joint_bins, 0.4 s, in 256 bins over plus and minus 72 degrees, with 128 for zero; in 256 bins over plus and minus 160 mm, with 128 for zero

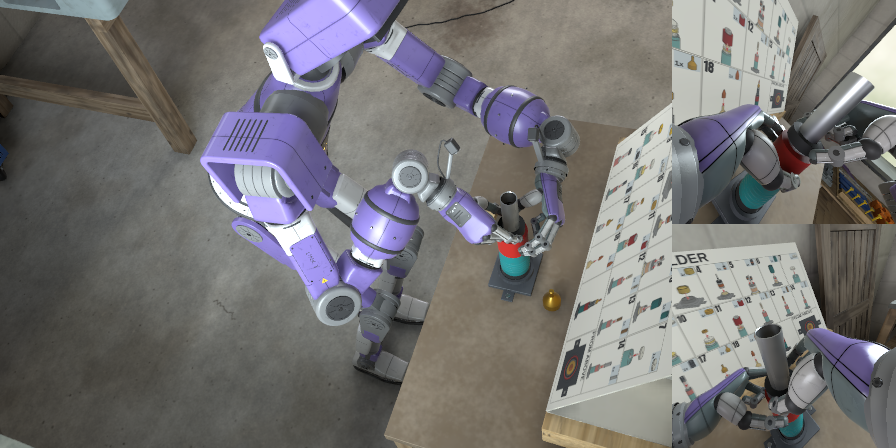R joints 36 18 -46 139 -26 -102 102, 430 -56 189, 51 40 -76, 64 -77 2, 33, tips 14 14 124, 15 79 126, 6 45 63, -10 42 56. L joints 48 16 -27 83 95 -70 0, 436 -49 137, -59 -73 -34, -78 63 -1, 54, tips 15 -13 124, 24 -82 125, 6 -82 126, -10 -43 55. Torso joints 432. Base. Camera 709 -817 1527, -38 42 -82, 91 35 -23

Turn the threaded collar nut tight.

130 162 145 131 189 172 107 109 128 123 128 128 132 128 128 127 133 128 127 132 128 128 128 128 128 128 128 103 129 128 128 128 128 128 128 128 128 128 128 128 128 128 128 128
